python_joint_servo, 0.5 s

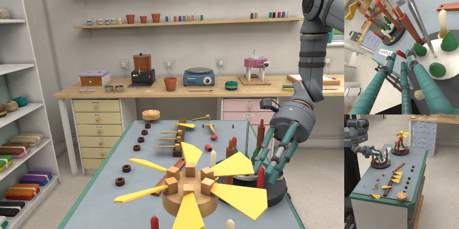R joints -64 117 63 120 26 68 -21, 334 163 916, 10 87 -49, 99 -12 0, 34. Torso joints 818. Base. Camera 196 715 1256, 56 -76 -33, -81 -58 -4
arm.servo_j([-1.116, 2.045, 1.099, 2.102, 0.454, 1.192, -0.375])
arm.gripper.move(0.034)
torso.move(0.818)
base.move(0.000, 0.000, 0.000)

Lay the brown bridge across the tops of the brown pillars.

arm.servo_j([-1.046, 2.044, 1.057, 2.090, 0.344, 1.242, -0.346])
